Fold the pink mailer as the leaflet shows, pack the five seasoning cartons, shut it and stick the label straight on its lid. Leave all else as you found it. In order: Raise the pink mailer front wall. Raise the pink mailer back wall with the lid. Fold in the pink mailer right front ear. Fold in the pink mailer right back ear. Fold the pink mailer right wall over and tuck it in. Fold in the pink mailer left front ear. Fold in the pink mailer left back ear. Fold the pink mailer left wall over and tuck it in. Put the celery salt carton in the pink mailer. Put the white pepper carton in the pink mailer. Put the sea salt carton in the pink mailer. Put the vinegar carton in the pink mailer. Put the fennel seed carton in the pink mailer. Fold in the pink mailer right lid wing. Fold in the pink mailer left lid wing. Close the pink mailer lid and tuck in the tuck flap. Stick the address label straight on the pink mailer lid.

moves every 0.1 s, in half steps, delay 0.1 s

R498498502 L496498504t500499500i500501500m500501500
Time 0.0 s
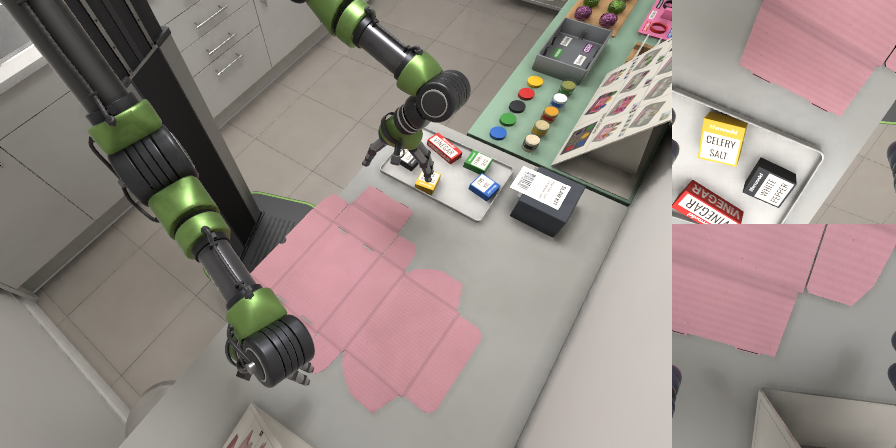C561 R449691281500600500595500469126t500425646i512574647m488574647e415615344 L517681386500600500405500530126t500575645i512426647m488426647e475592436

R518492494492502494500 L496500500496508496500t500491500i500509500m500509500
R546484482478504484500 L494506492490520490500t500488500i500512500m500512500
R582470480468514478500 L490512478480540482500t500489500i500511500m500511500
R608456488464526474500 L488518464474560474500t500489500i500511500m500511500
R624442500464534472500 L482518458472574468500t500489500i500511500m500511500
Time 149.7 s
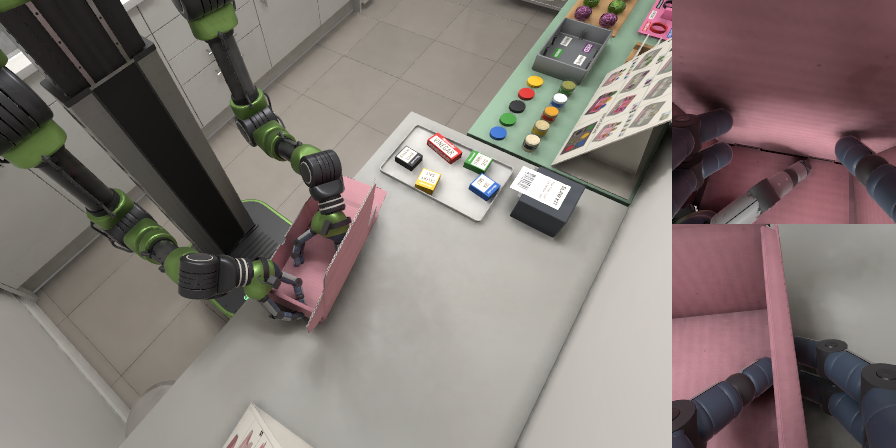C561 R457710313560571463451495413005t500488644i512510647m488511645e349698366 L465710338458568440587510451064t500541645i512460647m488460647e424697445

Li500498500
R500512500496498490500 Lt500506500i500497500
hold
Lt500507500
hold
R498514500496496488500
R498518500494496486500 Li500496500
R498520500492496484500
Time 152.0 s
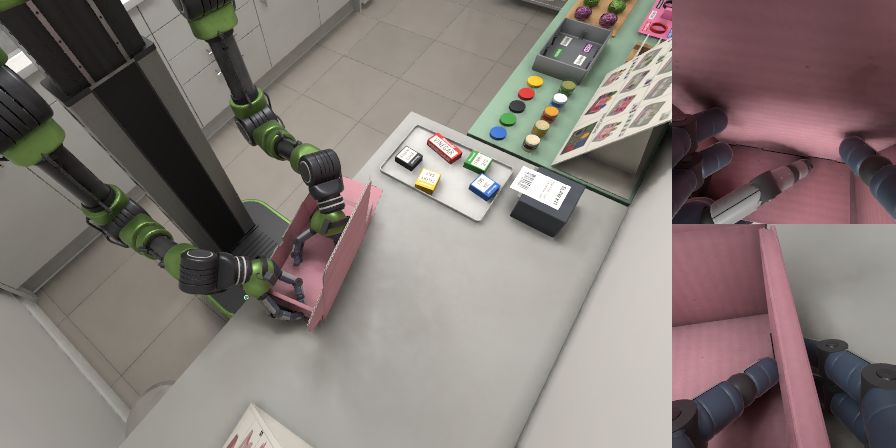C561 R457711313564563456448494415005t500489644i512511648m488512645e344698370 L465710338459568440587510451068t500544645i512457647m488460647e423697445

Lt500492500i500506499m500505500
Lt500487499i500510499m500509499
Lm500507499
L498512498t500493499m500502499
Lt500501500i500506500m500497500
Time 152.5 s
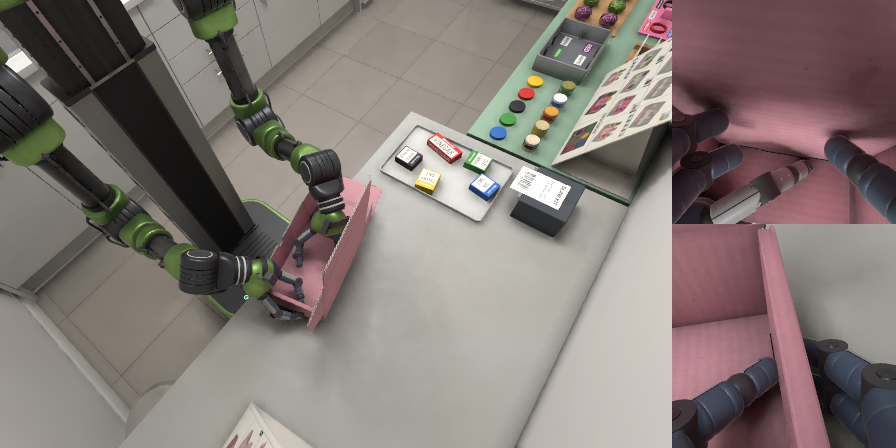C561 R457711313564563456448494415005t500489644i512511648m488512645e344698370 L465710338458568440587510452053t500533644i512458646m488468646e423697445

R500534498498490486500 L500512498502500498500t500505501i500504500m500495501
R502530498496490482500 Lt500505501m500495501
R504528496492490480500 Lt500506501i500503500
R504526496490490478500 Lt500506501i500502500m500498500
R506528496492490476500 Lm500498500
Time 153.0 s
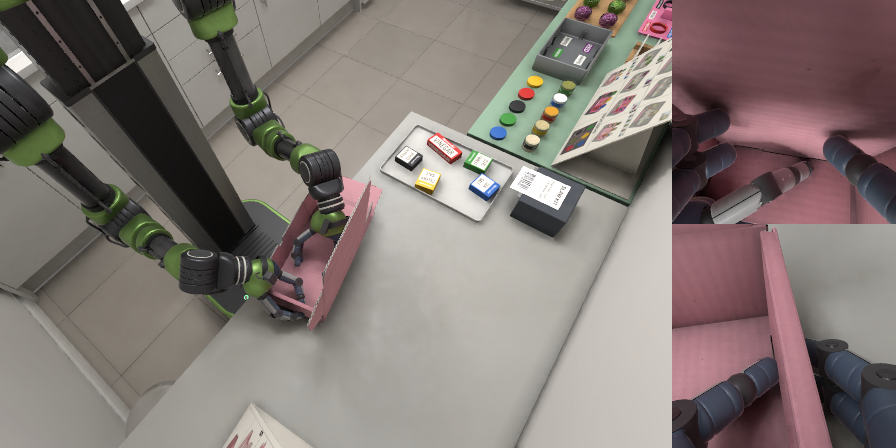C561 R457710313565561455449492414005t500489643i512511648m488512646e344698370 L465710339459568440587510452055t500533644i512459646m488462647e423697445

R506530496494492474500 Lt500507501
R506534496496492476500
R506538498498494478500
L502512496
R504542498 Lm500499500
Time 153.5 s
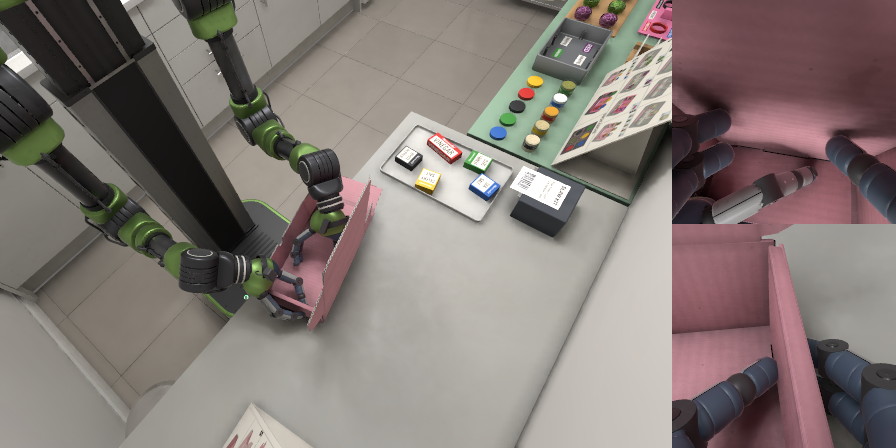C561 R458709313568557453451488414005t500489644i512511648m488511646e343698370 L465710339459568440587510452057t500535645i512460646m488461647e423697445

Li500501501
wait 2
R504532498510496486500
R502520498516498494500 Li500501500
R502508498520498502500
R504494498514496508500
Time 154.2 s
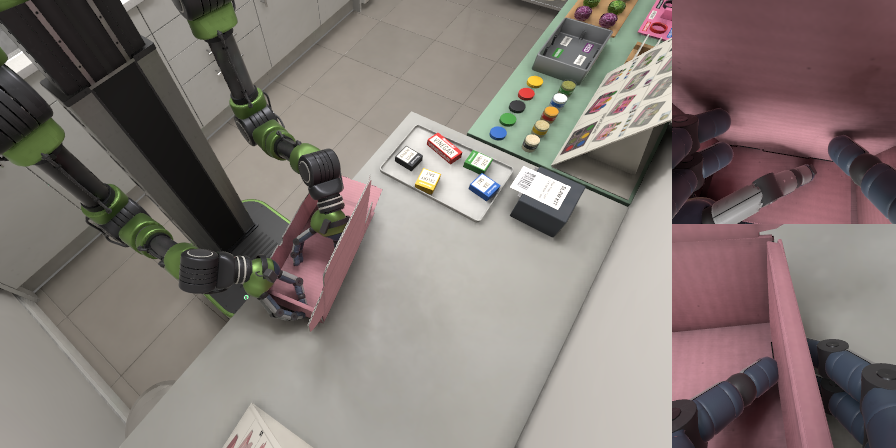C561 R458710313566560455450491414005t500489644i512511648m488512646e344698370 L465710339459569440587510452059t500536645i512459647m488460647e423697445

R504488498514494516500 L500510498
R502488500518496520500
R502488500518500522500m500493497 L500508500502504500500
R500490500516504520500i500491496 L504506498502508500500
R500492502510506514500 L510508496502514500500
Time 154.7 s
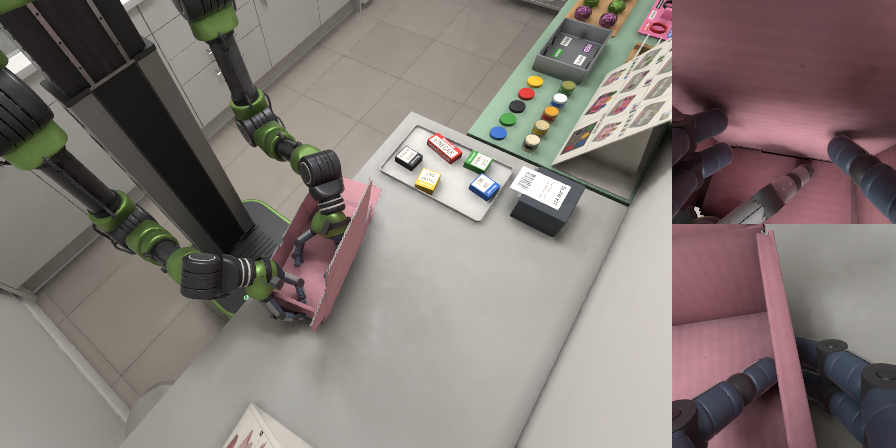C561 R458709313558573464451496413005t500489644i512510648m488512646e352698365 L466710338459569440587510452060t500536645i512458646m488460647e424697445

R500494502506508508500 L514508496502518500500
R500494504502508504500i500493497m500495498 L516508494502520500500
R500494502500508502500 L516508494502522500500
R498496502500508500500t500506497 L516508492502522502500
Rt500507497i500491497m500494498 L516508494500520502500
